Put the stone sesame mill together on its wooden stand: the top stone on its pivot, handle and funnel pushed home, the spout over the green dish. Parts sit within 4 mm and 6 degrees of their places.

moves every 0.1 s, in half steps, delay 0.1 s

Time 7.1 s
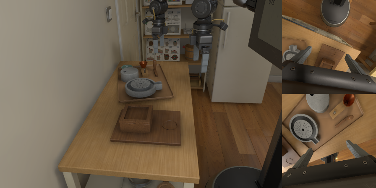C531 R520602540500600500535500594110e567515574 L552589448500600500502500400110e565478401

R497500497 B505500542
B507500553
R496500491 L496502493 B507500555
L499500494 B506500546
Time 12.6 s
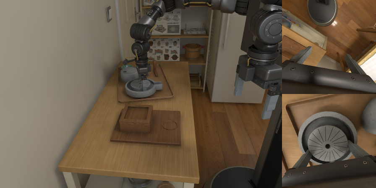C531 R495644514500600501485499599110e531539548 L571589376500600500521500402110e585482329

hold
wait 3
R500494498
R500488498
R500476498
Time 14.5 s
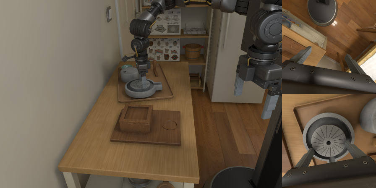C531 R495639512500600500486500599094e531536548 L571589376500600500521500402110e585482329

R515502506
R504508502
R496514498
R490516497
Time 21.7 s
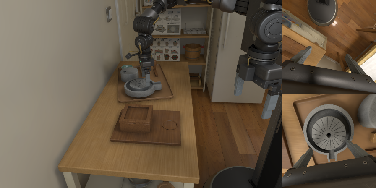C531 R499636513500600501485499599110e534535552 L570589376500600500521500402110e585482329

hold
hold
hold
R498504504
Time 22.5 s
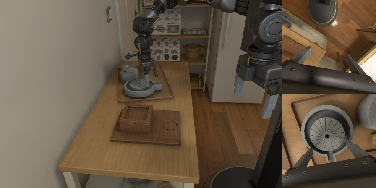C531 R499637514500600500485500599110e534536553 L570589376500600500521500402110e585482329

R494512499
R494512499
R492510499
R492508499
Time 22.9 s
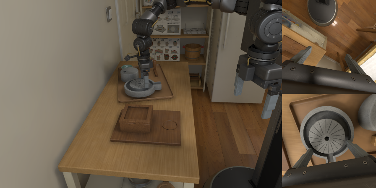C531 R498640514500600500485500599110e533537552 L570589376500600500521500402110e585482329

R490506497
R490506497
R492508497
R494510499
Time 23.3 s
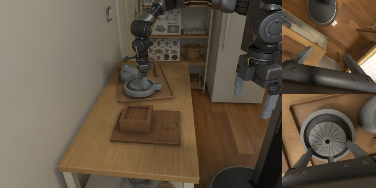C531 R496641514500600500485500599110e532538551 L570589376500600500521500402110e585482329

R496512500
R496512500
R496512498
R496510498
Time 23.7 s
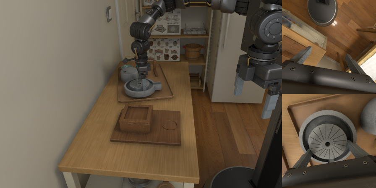C531 R495643514500600500485500599110e532539550 L570589376500600500521500402110e585482329

hold
R498504498
R500502498500500500475
hold
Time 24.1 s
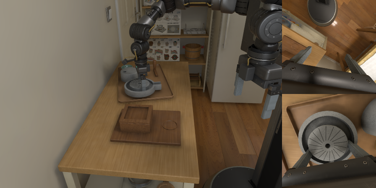C531 R494644514500600500485500599110e531540549 L570589376500600500521500402110e585482329

hold
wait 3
R502496498
R502492498
R502486498
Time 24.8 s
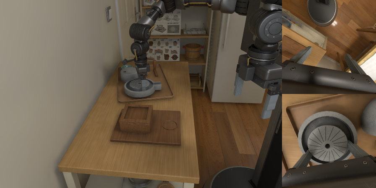C531 R494644514500600500485500599108e531540549 L570589376500600500521500402110e585482329

R502480498
R500476498
R500474498
hold
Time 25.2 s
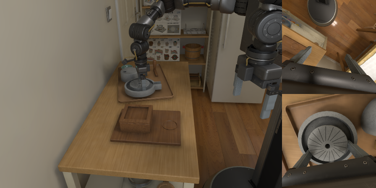C531 R494644514501600500485500599108e531540549 L570589376500600500521499402110e585482329

R502480496
hold
R500470498
Re500486500
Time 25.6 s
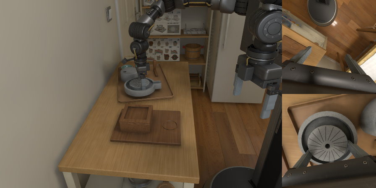C531 R494643514501600500485500599108e531539549 L570589376500600500521500402110e585482329

R502476498e502482502
hold
hold
hold
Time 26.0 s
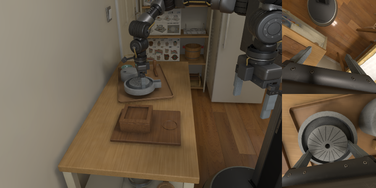C531 R494641514501600500485500599108e531538549 L570589376500600500521499402110e585482329

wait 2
R504482498
hold
R504482498
hold
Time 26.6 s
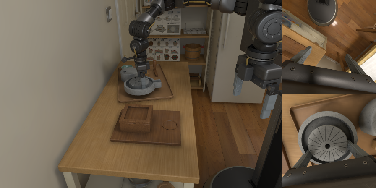C531 R494641514500600500485500599108e532537549 L570589376500600500521500402110e585482329

hold
R503474494
R503462488500502502500
R501452470500506502500
R501448454500508502500
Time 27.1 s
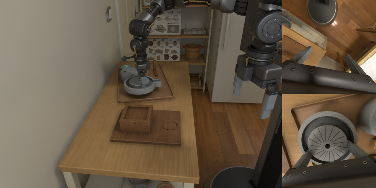C531 R494640514501600500485500599108e532536549 L570589376500600500521499402110e585482329

R501446436498512502500
R500444426498514502500
R499444420500516502500
R499446422500514502500
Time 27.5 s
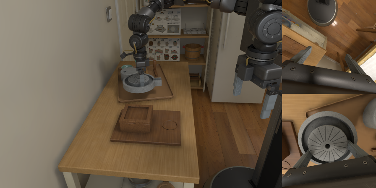C531 R494631502500600499494501600108e529533543 L570589376500600500521499402110e585482329

R500450430500514502500
R502456441500510502500
R502464460500508502500
R501470470498506502500e493488475
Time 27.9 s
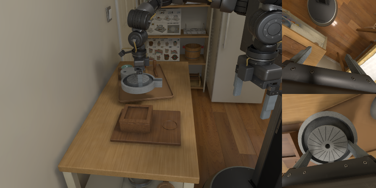C531 R493624488500600500504500600108e525530534 L570589376500600500521500402110e585482329

Re496490486
R503482494
hold
hold
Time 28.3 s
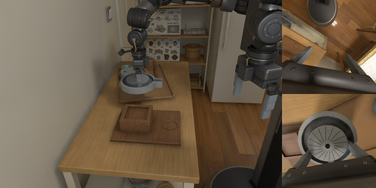C531 R493622484500600500507500600108e525528531 L570589376500600500521500402110e584482329

hold
R502484478
R501486452
R499486422
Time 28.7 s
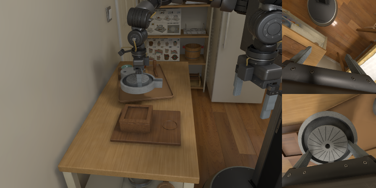C531 R493622484500600500507500600108e524529530 L570589376500600500521500402110e584482329

R500486407e483500415
R499484398500498504500e486496407
R499484400500498504500e489496405
R499484401e493498404
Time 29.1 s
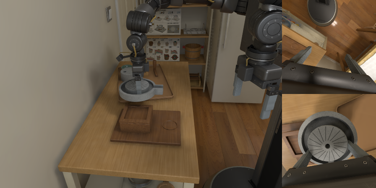C531 R492623467500600500507500600108e521530515 L570590376500600500521500402110e585482329

R500486405e497500404
R500490409e501508413
R499492420e505506417
R501498439e505508439
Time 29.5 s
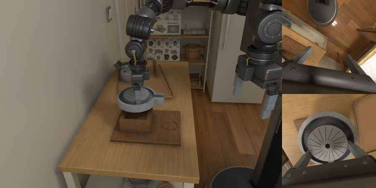C531 R492623448500600500506500600108e520531497 L570589376500600500521500402110e585482329

R502504462e505508457
R502504484e504500477
R502502498
R502498504
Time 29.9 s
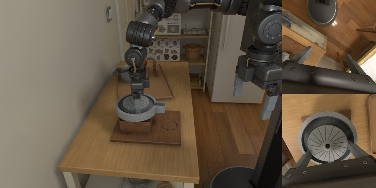C531 R492627438500600500506500600108e521534487 L570590376500600500521500402110e585482329

R502496502
R504496500
R504496500
hold
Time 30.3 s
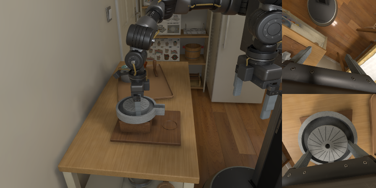C531 R491629438500600500506500600108e521535487 L570589376500600500521500402110e585482329

R502488500
R502486500500500502500
hold
hold
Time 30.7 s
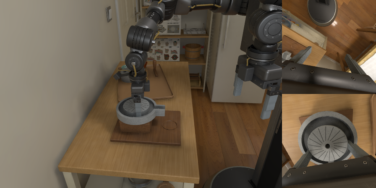C531 R492630438500600500506500600108e521536486 L570589376500600500521500402110e585482329

R502498500500500500510
hold
hold
R502498502
hold
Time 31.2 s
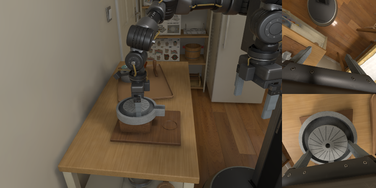C531 R492629438500600500506500600110e521536486 L571589376500600500521500402110e585482329

hold
hold
hold
hold
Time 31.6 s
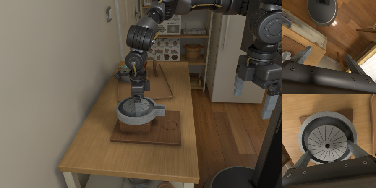C531 R492630438500600500506500600110e521536486 L570589376500600500521500402110e585482329

hold
R500500500
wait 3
R500500500
R498502502
